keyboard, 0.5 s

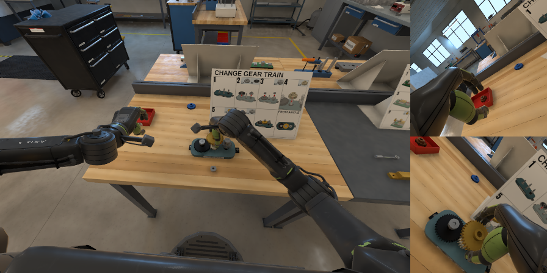R 41 485 400, -3 100 4, -15 -4 99, 64, tips 15 7 124, 24 86 125, 5 85 125, -10 43 56, -22 42 51. L -229 401 392, 0 86 50, 1 50 -86, 34, tips 15 -22 124, 23 -72 126, 6 -72 126, -10 -41 66, -21 -39 59. Base. Head 4 50. Camera 573, 0 77 64, 100 0 0

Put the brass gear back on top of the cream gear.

R> f11 x15 L> x1
